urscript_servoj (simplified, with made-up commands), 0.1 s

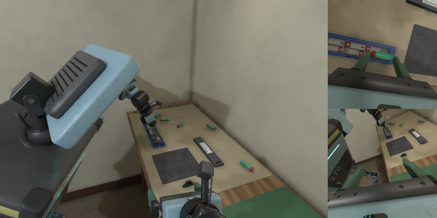R joints 97 30 -36 100 -63 88 -33, 465 -64 247, -29 82 -49, 96 27 -10, 110. L joints 51 122 -36 134 88 -44 -126, 373 468 74, 33 5 -94, 32 -94 6, 64. Torso joints 329. Base. Camera 455 -368 623, -4 90 -44, 100 3 -2
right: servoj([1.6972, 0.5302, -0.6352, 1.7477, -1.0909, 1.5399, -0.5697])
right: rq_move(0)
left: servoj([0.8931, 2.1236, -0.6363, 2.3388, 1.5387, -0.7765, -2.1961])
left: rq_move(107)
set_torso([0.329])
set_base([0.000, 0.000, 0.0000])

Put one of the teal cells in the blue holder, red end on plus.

left: servoj([0.8844, 2.1217, -0.6289, 2.3367, 1.5328, -0.7838, -2.1922])
left: rq_move(127)
set_base([0.000, 0.000, -0.0002])
